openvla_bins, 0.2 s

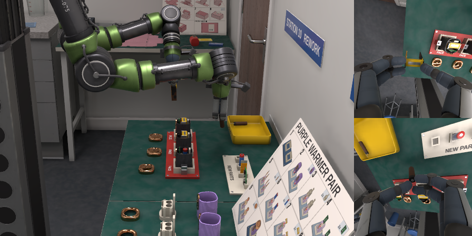R 132 -9 1495, 0 80 60, -12 59 -80, 1, tips 0 -10 129, 12 11 132, -12 5 129. L -12 -119 1711, 4 93 36, 5 36 -93, 26, tips 0 22 129, 12 -21 131, -12 -21 131. Base. Camera 706, 1 -92 -39

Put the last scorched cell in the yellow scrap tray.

149 128 154 138 155 129 0 128 128 128 128 128 128 128 128 128 128 128 128 128 128 128 23 128 128 128 128 128 128 128 128 128 128 128 128
